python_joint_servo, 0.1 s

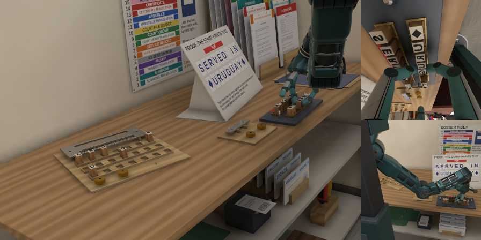R joints 67 37 76 27 -93 159, 327 -414 44, 1 33 -95, -82 55 18, 83, tips 0 -15 152, 17 10 150, -99 57 134. Torso joints 604. Base. Camera -237 947 519, 59 -74 -34, -80 -60 -8
arm.servo_j([1.177, 0.643, 1.324, 0.472, -1.619, 2.784])
arm.gripper.move(0.083)
arm.move_thumb(0.000, -0.015, 0.152)
arm.move_index(0.017, 0.010, 0.150)
arm.move_middle(-0.099, 0.057, 0.134)
torso.move(0.604)
base.move(0.000, 0.000, 0.000)

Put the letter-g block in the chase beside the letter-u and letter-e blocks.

arm.gripper.move(0.087)
arm.move_thumb(0.000, -0.019, 0.151)
arm.move_index(0.021, 0.012, 0.149)
